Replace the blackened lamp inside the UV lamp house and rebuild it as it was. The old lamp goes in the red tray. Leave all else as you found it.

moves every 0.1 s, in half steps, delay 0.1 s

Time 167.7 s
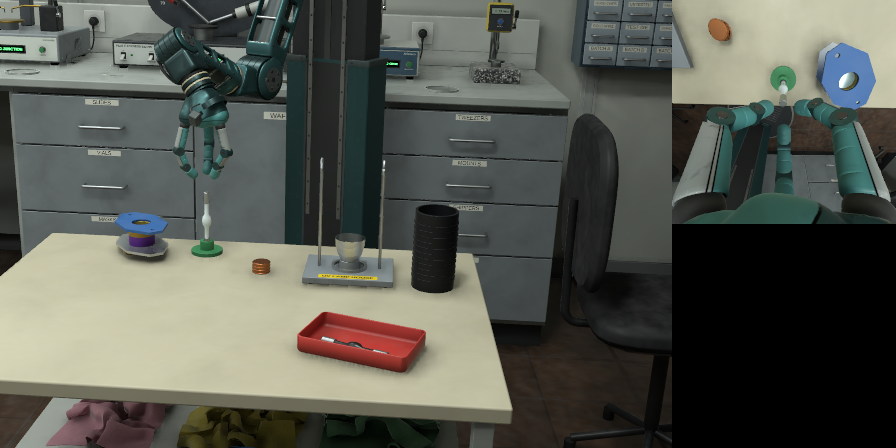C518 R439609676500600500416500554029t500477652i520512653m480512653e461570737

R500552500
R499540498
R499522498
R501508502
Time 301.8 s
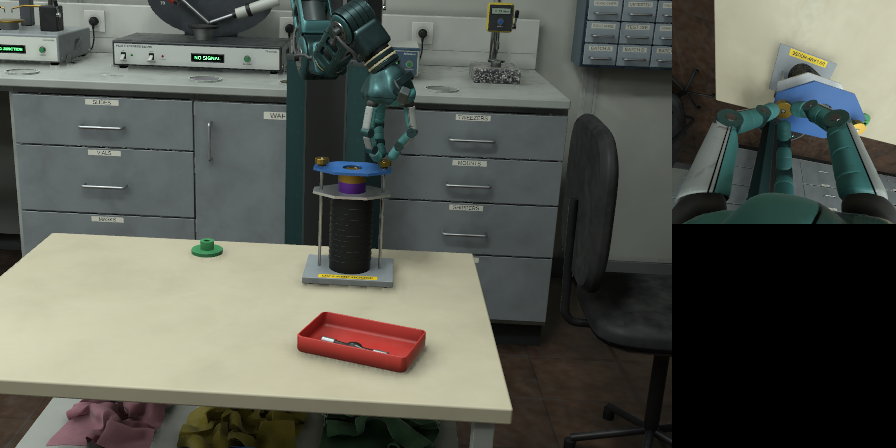C518 R526590649499600501402499517017t500484653i516509654m485508653e494554712

R500512500499476498500i498499499
R500512500500566500500
R498512501500614500500
R501510502500626500500i498499499
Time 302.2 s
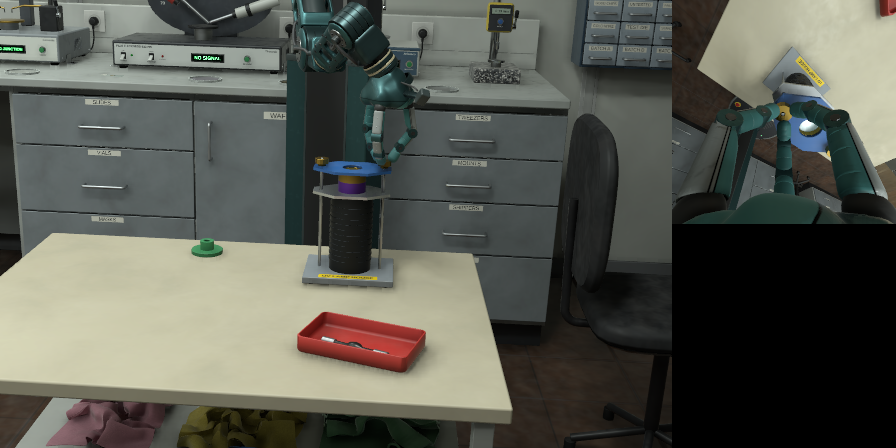C518 R526591648500600500400500495015t500485652i515508653m486508653e494552709

R500508500500626500500
R502506499500618500500
R502506499497578499500
Ri498499499m501499499
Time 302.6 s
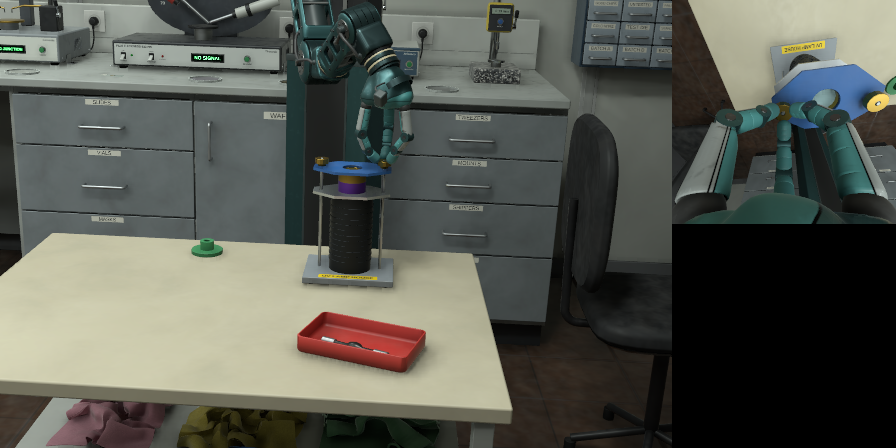C518 R526591649500600501432499573015t500485652i514508653m486508653e495559719

R499506498498508501500t500500501
Ri497498499
hold
R499504498500494500500
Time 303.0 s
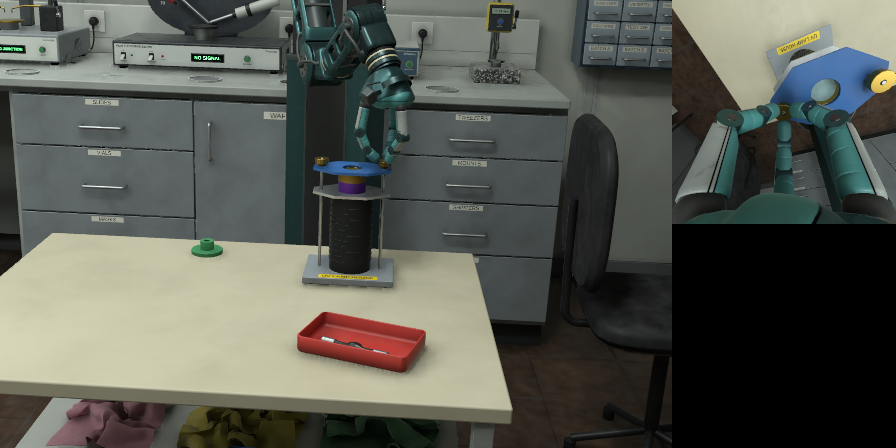C518 R526591649500600500442500581015t500485652i514508652m486508652e496560720

R500498500500452500500m502499500
R499492498500408500500
R499492498500384500500
R501496497500378500500i500500501m499500500
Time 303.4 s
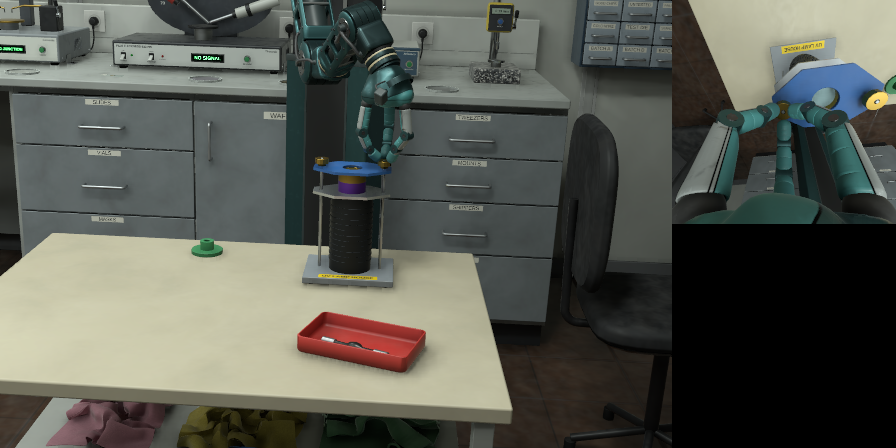C518 R526591649499600501419499558012t500485653i512507652m487507652e495558717

R501506497499376498500i501501500
R501514497499392498500
R502514499499476498500t500500499
R501514502502566499500i503502502
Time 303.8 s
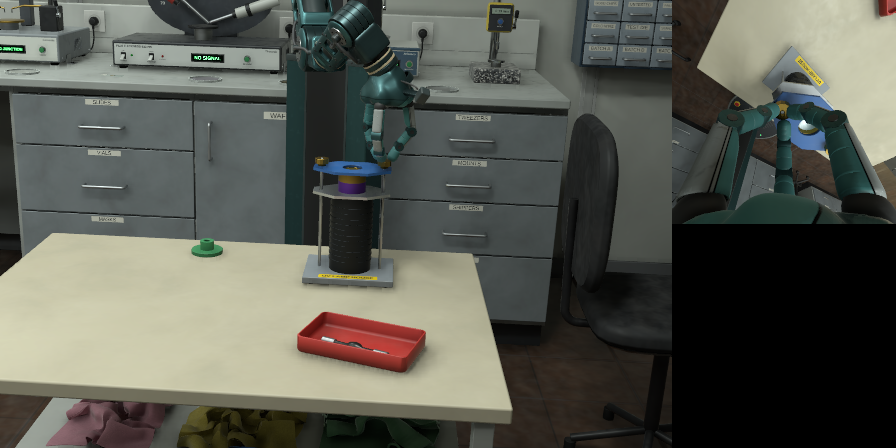C518 R525591648500600499403499477012t500485653i511506651m487508652e494550707

R499514503503614501500
R499514503501626502500i504502503
R501512502500628500500i505503503
R501508502499610498500t500499501i505503504
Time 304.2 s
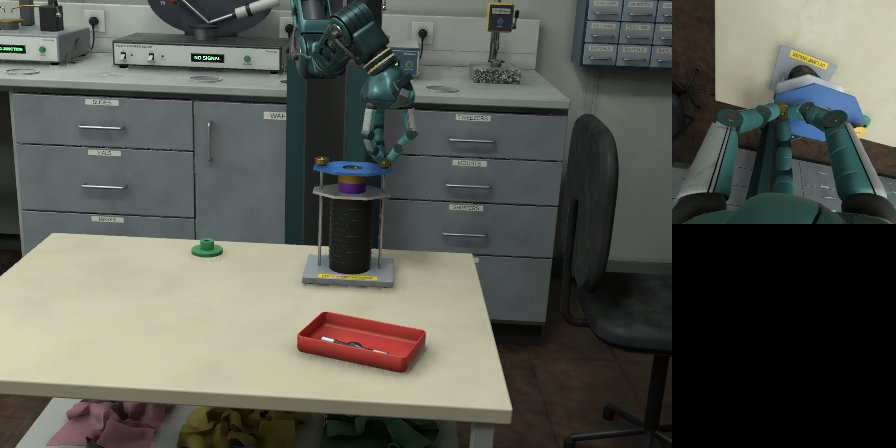C518 R525591648499600500408499538012t500485652i511506650m487508652e494556714

R503500501499528498500i506503504
R501494502500438500500i506504504
R497496499500390500500
R498498497499378498500
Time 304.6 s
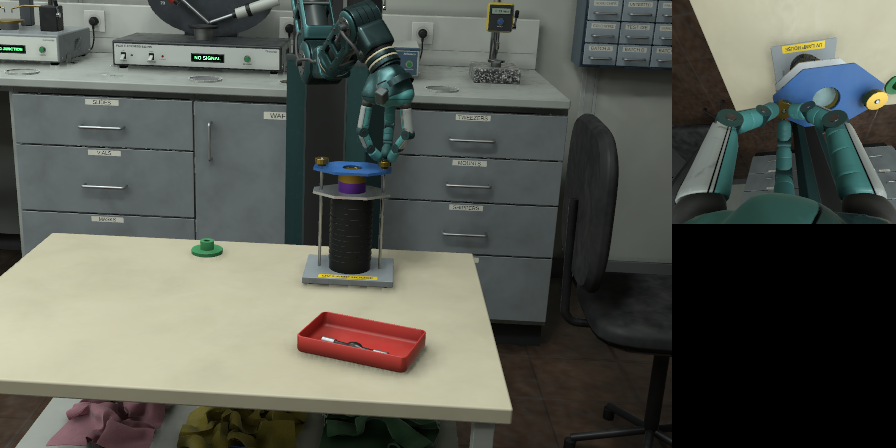C518 R526590649499600501418499558015t500484653i514508653m487508652e495558717

R500506496499376498500t500501500i498499499
R501512497499392498500i497498498
R502514499499476498500
R499514503500566500500
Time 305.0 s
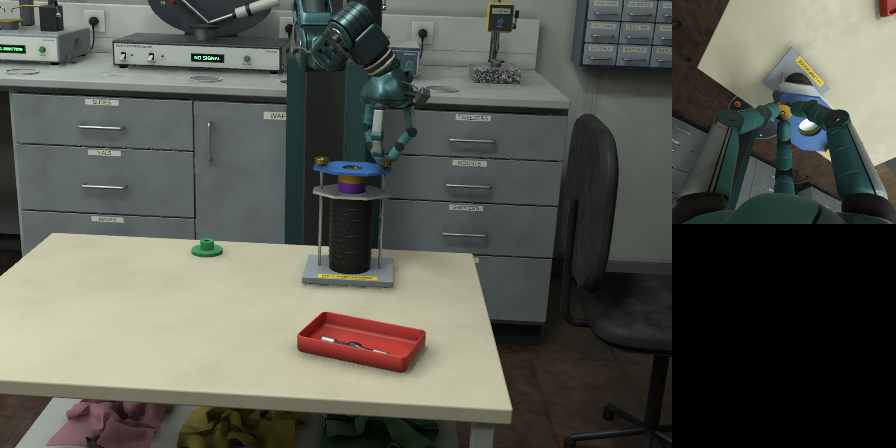C518 R526591648500600500403500477015t500485652i515509653m486508652e494550707

R499514503501614502500t500499500
R498514501501626502500
R498512501500628500500t500498501
R500506500500612500500
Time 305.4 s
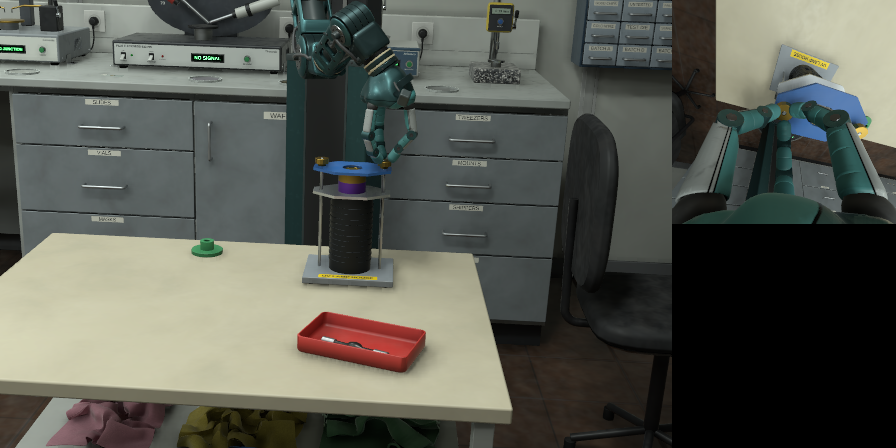C518 R526591648500600500408500538014t500486652i514508653m486508652e494556715

R500500500498528501500
R500492500498438501500t500497502i499499500m501500501
R499492498500390500500
R498496497500378500500t500499500
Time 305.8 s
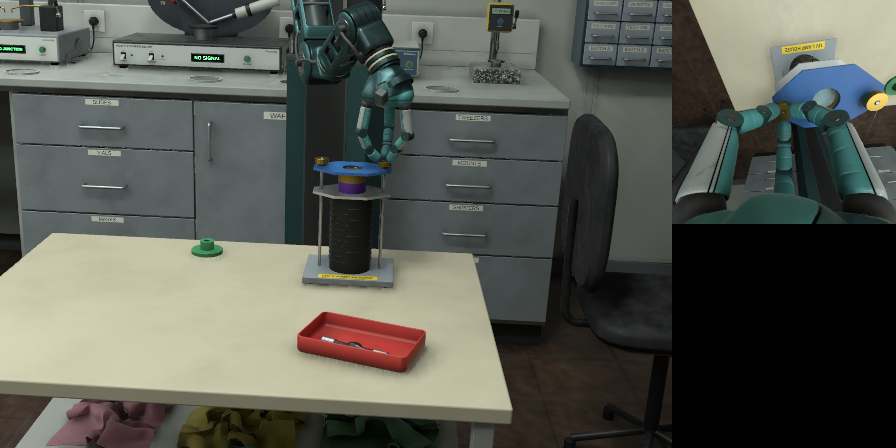C518 R526591649499600501418499558014t500484653i514508653m486508653e495558717

R499506498499376498500t500501499m500500499
R502514499499392498500
R502514499499476498500
R500512500500566500500
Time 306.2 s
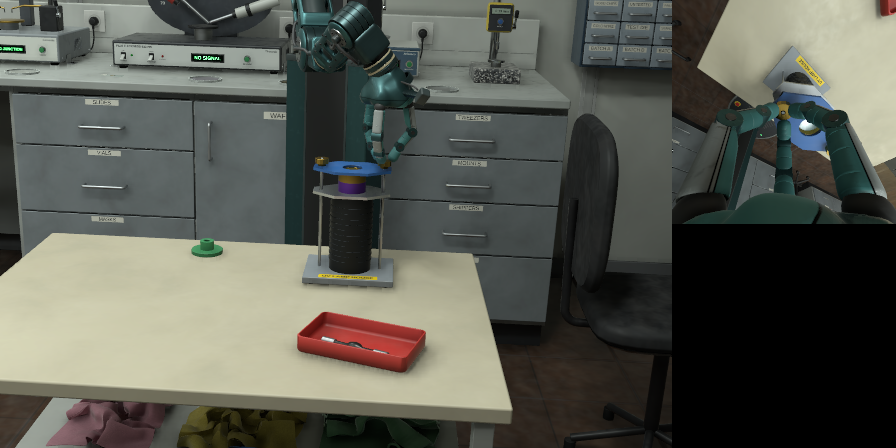C518 R526591648500600500403500477014t500484652i513507652m487508652e494550707

R500512500500614500500i501500500
R500512500500626500500
R500510500500628500500
R500506500500612500500m501500501
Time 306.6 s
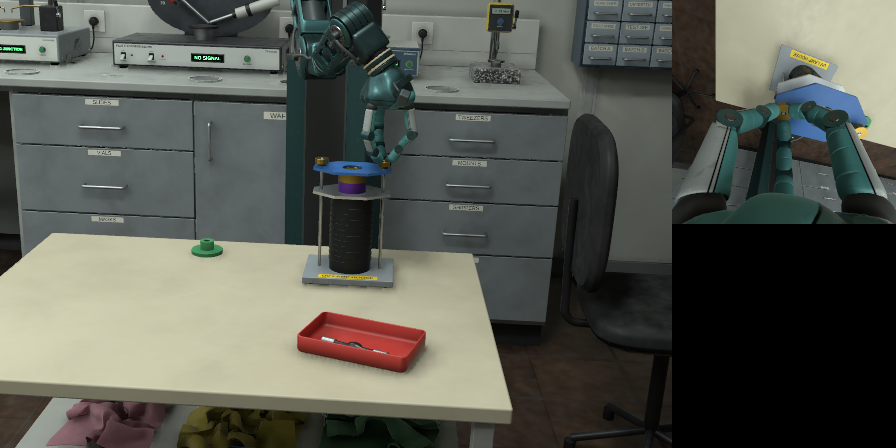C518 R526591649500600500408500538014t500485652i513508652m486508652e494557715

R500498500500528500500t500500501
R499492498498438501500
R498492497498388501500
R499496498499378498500
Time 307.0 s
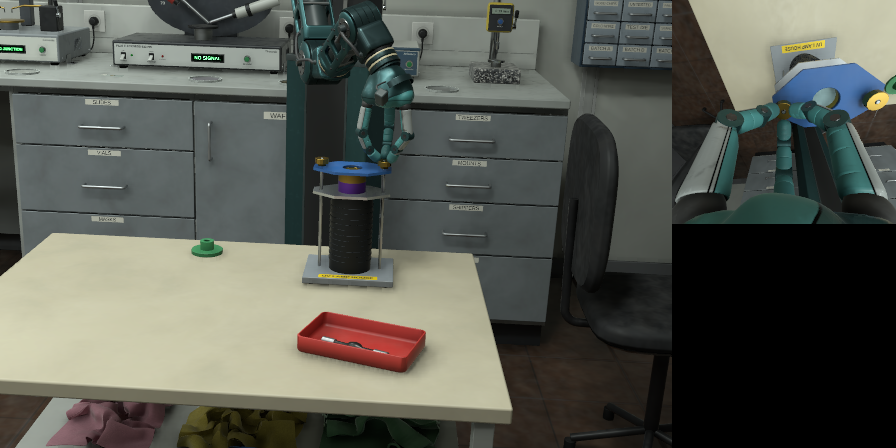C518 R526591649499600501418499558014t500485653i514508652m487508653e495558717

R501506497499378498500
R501514497499394498500
R502514499500476500500
R500514500500566500500t500499500
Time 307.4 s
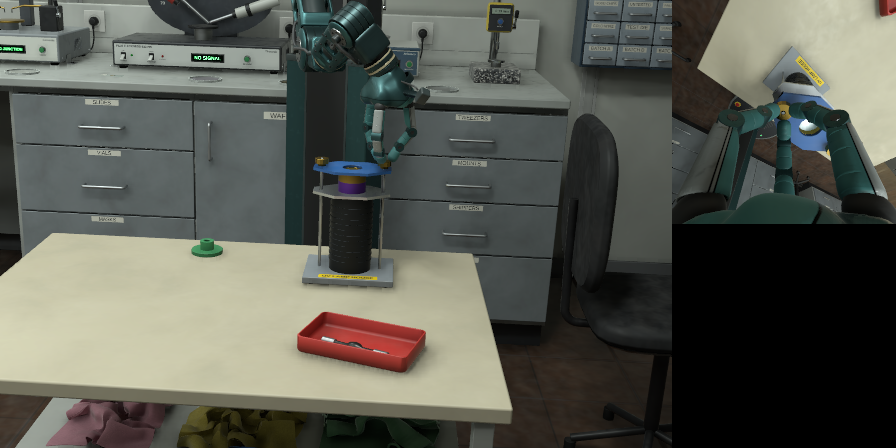C518 R526591648500600500403500477014t500485653i514508652m487508653e494550707

R500514500500614500500
R500514500500624500500
R502512499500626500500m499500500
R501508497498612501500
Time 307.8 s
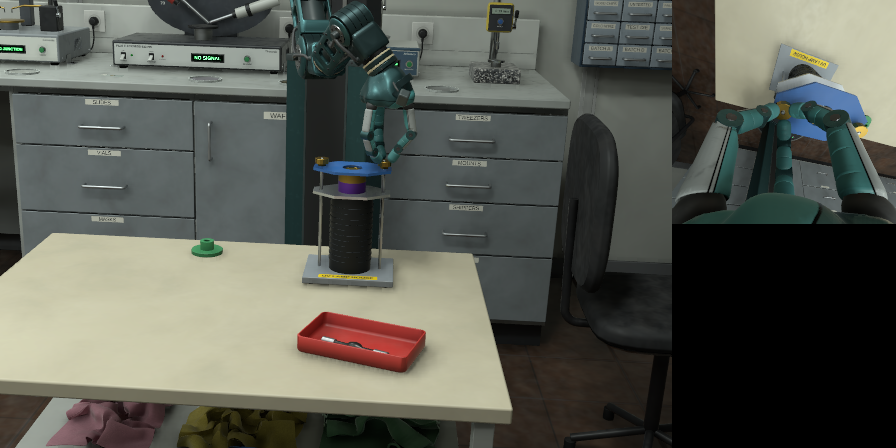C518 R525591649500600500407499538014t500485652i514508652m487507652e494556715

R501500497498528501500
R501492497498438501500
R498492497499390498500
R499496498499378498500
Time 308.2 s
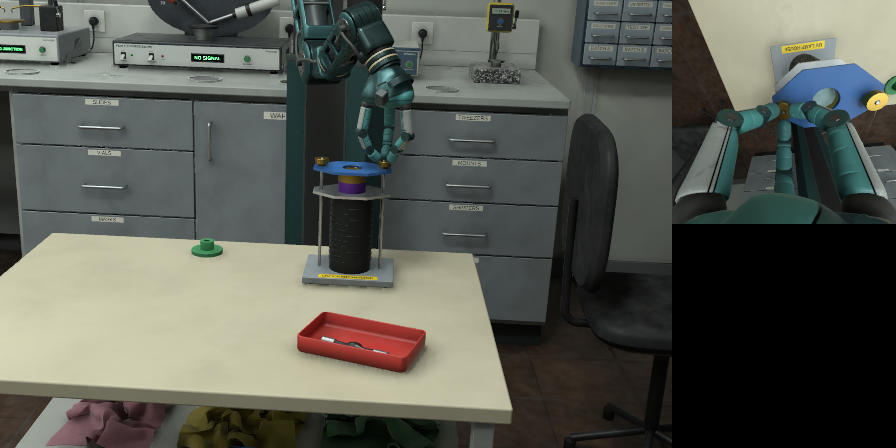C518 R526591649499600501418499558014t500485653i514508652m487508652e495558717

R499506498499376498500
R502512499499392498500
R502512499499476498500
R500512500500566500500
